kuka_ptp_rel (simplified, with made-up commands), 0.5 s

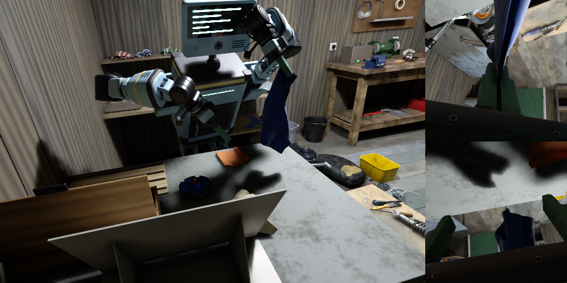R joints 149 50 -110 102 -50 59 140, 527 -154 210, 9 58 -81, -99 14 -1, 110. L joints 156 8 -90 69 -94 113 -84, 576 90 394, 43 37 -82, -68 74 -2, 2. Torso joints 359. Base. Camera 1285 -496 558, -84 34 -42, 40 91 -7

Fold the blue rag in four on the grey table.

R: PTP_REL {A1 -0.48, A2 -0.41, A3 0.55, A4 0.62, A5 0.63, A6 -1.46, A7 0.71}
R: GRIP(110.0)
L: PTP_REL {A1 1.90, A2 -2.81, A3 -5.75, A4 -8.14, A5 8.86, A6 1.78, A7 9.38}
L: GRIP(0.0)
SET_torso({t1 1.1})
